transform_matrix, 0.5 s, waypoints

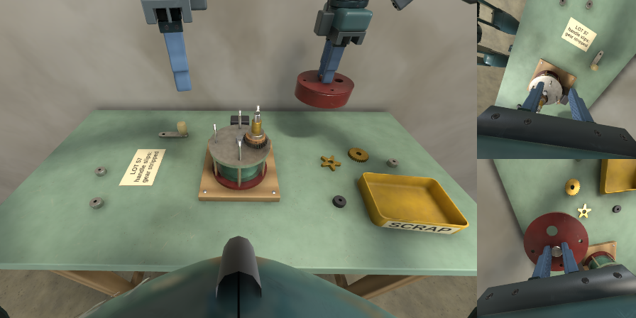R 548 -194 178, -1 0 -100, -100 0 1, 21. L 407 85 237, 0 1 -100, 97 25 0, 48. Base. Head 0 46. Camera 110 0 357, 70 0 -72, 0 -100 0
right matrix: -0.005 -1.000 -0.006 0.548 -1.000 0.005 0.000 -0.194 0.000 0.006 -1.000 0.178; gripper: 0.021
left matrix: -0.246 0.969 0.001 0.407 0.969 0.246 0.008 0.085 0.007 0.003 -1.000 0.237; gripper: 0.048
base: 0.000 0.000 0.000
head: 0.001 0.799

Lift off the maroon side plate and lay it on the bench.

right matrix: -0.012 -1.000 0.003 0.567 -1.000 0.012 -0.006 -0.221 0.006 -0.003 -1.000 0.070; gripper: 0.000
left matrix: -0.001 1.000 0.006 0.405 1.000 0.001 0.001 -0.029 0.001 0.006 -1.000 0.219
head: 0.000 0.797
